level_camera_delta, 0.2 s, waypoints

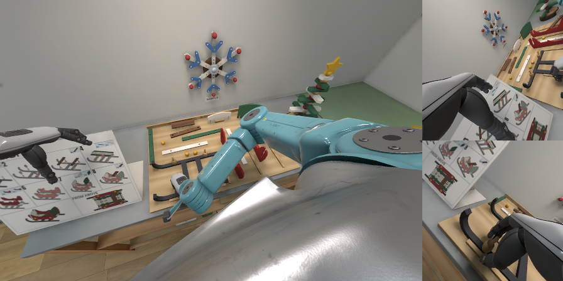R -129 575 186, -15 99 -7, -47 -1 88, 37, tips 15 21 124, 24 73 125, 7 73 125. L -379 329 195, 1 100 0, -18 0 -98, 96, tips 15 12 123, 21 -106 124, 4 -106 125. Base. Head -35 52. Camera 625, 0 79 62, 100 0 0

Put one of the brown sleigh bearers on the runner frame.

R499479502500501499499t500501500i500499500m500499500 L500500500500500500500 B500500500
